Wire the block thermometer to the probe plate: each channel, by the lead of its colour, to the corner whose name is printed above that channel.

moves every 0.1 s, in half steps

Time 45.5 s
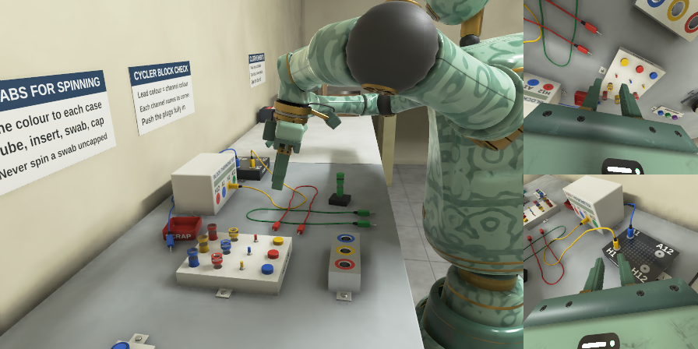C518 R503575549439553441430499571025e609551589 L502566429478598498506499400033e531501359

R580460537543450463500 L497544562502416495500
R576462534549448465500 L498546559505416496500
R576462534554448468500 L499548556505422496500
R578460533558448472500 L499552552504436499500
R578460533560448478500 L500554543503454501500
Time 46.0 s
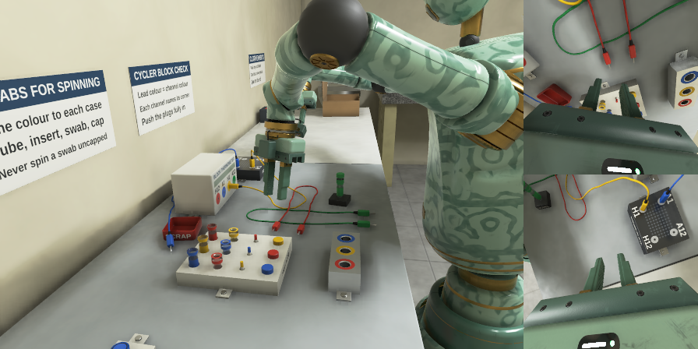C518 R521566557481586453407499537025e603531591 L502577443487598488566499425033e521496385

R577464531560448484500 L500548528503474501500
R577464531561446491500 L500540515503488501500
R575464532561448497500 L500524504
R575462532561448501500 L501510502
R577462531556452505500 L502502499500500500500
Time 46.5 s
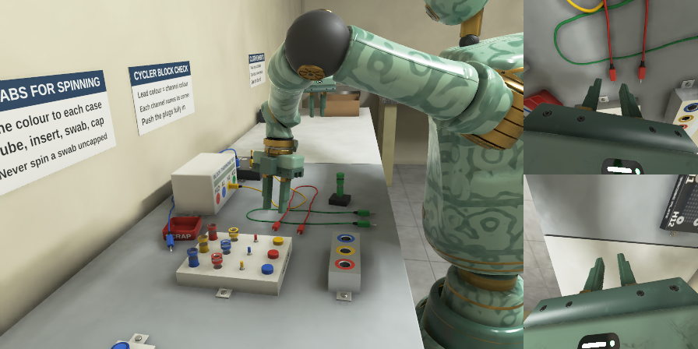C518 R543556567497600508401499485025e610515592 L501588449489599487578500437033e518500392

R577464531551456510500 L502500499
R575466532539466510500
R570468528526476507500
R555474523515486505500
R539482517507492501500
